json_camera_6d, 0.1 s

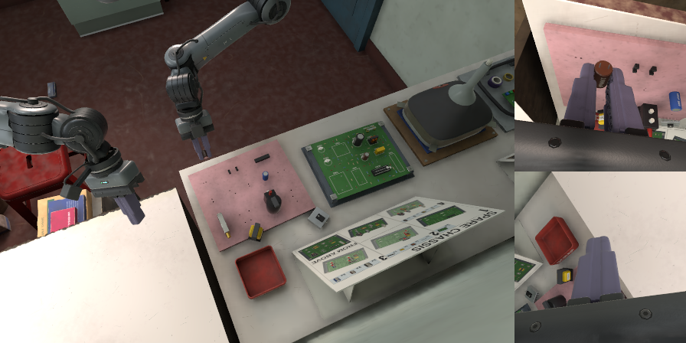R -258 96 730, 28 82 49, -93 11 35, 0. L -158 -54 1019, 19 80 58, 93 -34 17, 14. Base. Camera 970, 0 -44 -90
{"right": {"position": [-0.258, 0.096, 0.730], "rotation": [-0.233, 0.555, -0.799, -0.931, 0.110, 0.348], "gripper": 0.000}, "left": {"position": [-0.158, -0.054, 1.019], "rotation": [-0.329, -0.501, 0.801, 0.925, -0.340, 0.167], "gripper": 0.014}, "base": [0.000, 0.000, 0.000]}

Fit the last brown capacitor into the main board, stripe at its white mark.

{"right": {"position": [-0.258, 0.096, 0.730], "rotation": [-0.232, 0.555, -0.798, -0.931, 0.109, 0.347], "gripper": 0.000}, "left": {"position": [-0.170, -0.061, 0.971], "rotation": [-0.377, -0.497, 0.782, 0.916, -0.324, 0.236], "gripper": 0.000}, "base": [0.000, 0.000, 0.000]}
